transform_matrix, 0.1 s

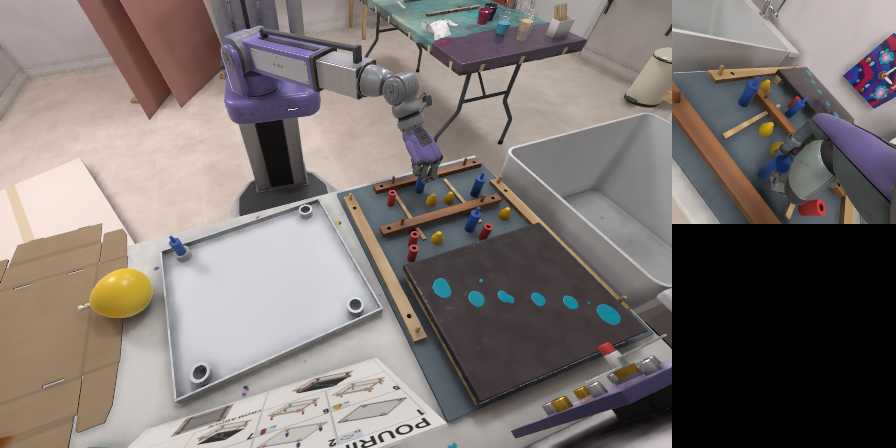R 629 416 68, 0 0 -100, 92 39 0, 17, tips 14 30 121, 24 60 122, 6 62 121, -8 29 70, -16 30 60. Base. Camera 1220 81 639, -64 10 -76, 19 98 -3
matrix: -0.390 0.921 0.001 0.629 0.921 0.390 -0.002 0.416 -0.002 0.000 -1.000 0.068; gripper: 0.017; thumb: 0.014 0.030 0.121; index: 0.024 0.060 0.122; middle: 0.006 0.062 0.121; ring: -0.008 0.029 0.070; little: -0.016 0.030 0.060
base: 0.000 0.000 0.000

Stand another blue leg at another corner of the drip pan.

matrix: -0.398 0.918 0.000 0.629 0.918 0.398 -0.002 0.399 -0.002 0.000 -1.000 0.091; gripper: 0.002; thumb: 0.017 0.046 0.116; index: 0.022 0.050 0.120; middle: 0.006 0.059 0.120; ring: -0.008 0.028 0.066; little: -0.016 0.030 0.059
